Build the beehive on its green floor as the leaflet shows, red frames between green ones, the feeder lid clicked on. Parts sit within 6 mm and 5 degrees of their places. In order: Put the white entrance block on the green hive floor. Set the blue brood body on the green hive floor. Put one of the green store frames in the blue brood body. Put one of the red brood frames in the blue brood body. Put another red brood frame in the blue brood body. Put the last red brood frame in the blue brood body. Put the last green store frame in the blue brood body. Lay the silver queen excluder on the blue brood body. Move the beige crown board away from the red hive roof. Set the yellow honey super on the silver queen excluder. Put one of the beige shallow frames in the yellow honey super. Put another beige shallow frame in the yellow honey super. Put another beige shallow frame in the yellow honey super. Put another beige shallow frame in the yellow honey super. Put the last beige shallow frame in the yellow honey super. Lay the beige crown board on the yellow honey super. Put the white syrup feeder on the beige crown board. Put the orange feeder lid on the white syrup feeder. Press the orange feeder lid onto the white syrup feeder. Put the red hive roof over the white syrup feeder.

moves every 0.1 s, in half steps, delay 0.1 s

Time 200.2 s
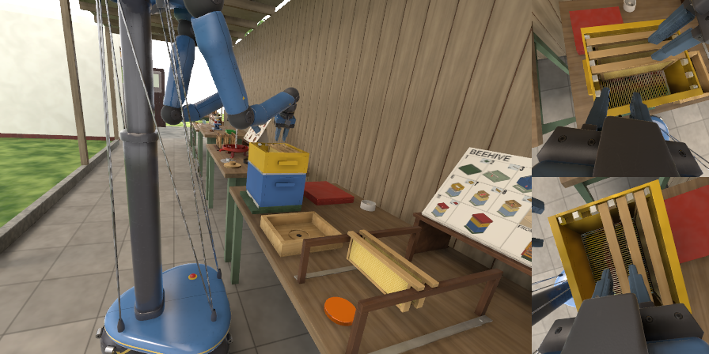C517 R523541561495591540599499514028e476516481 L494538582564577498497500400036e396524541

R542470407498564498500 L518482530500498502500
R542482403498566500500 L515482531500496502500
R543492401498566500500 L513484533498496500500
R541498401498566498500 L509486533498496500500
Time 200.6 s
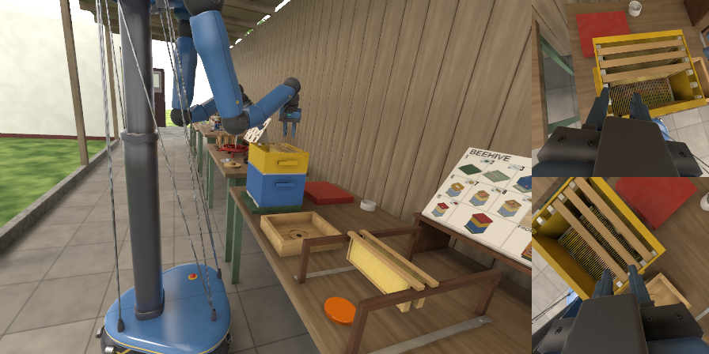C517 R532536543513592538596499471028e473519474 L498535588563577498499499400036e403525545

R539504399498566498500 L505486533
R537508397498566500500 L503486532500498500500
R535514395498566500500 L501488532500496500500
R535518395498566500500 L501488530
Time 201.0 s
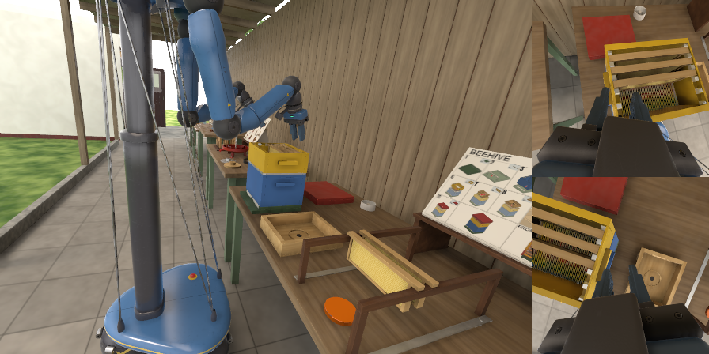C517 R540537521530592526570498429028e467523465 L499532596563577499501498400036e409525549

R533520394498566500500 L497488530500498500500
R531522392498566500500 L493490532500496502500
R529528392498566500500 L491490533
R527530392498566500500 L489492531500498500500
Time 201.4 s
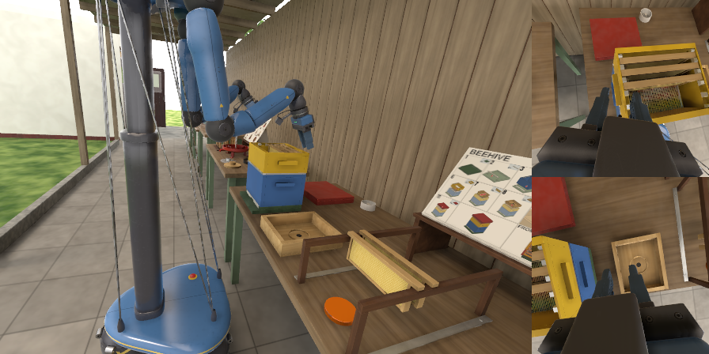C517 R547542497538592508526498404028e463524459 L498530603563578501503498400036e413526553

R526534390498566500500 L489492531500496500500
R526536390498566500500 L485492531
R524540390500566500500 L481494531
R522544389500564498500 L479496530502498500500
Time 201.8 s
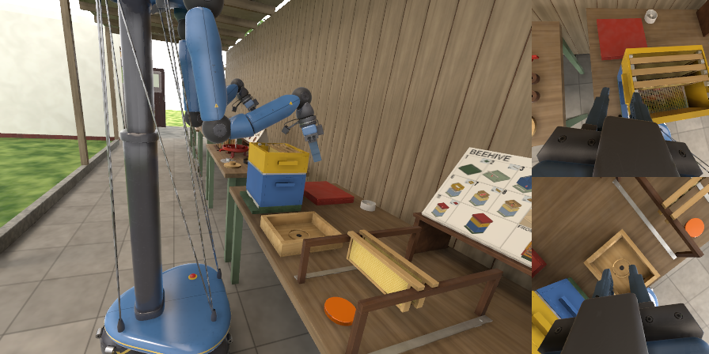C517 R554551470536592486470497405028e461525455 L494528610563578502505498400036e416525557

R520546389498566498500 L477496530
R518548389498566500500 L475496532500496498500
R518552387500566498500 L471496532
R516558387500566498500 L467498529502498500500
